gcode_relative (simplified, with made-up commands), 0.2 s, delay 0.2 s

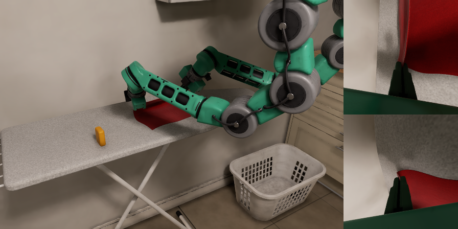R 523 61 924, 61 6 -79, -80 1 -61, 2. L 556 272 922, 50 -36 -78, -72 33 -61, 2. Base. Camera -310 908 1453, 64 -61 -47, -69 -72 0

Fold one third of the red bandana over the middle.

T1 G91 G1 X-3.7 Y0.1 Z-8.6 A-0.7 B-3.4 C0.4 S0.0
T2 G91 G1 X-2.9 Y0.8 Z-8.0 A0.0 B-3.5 C-0.7 S0.0
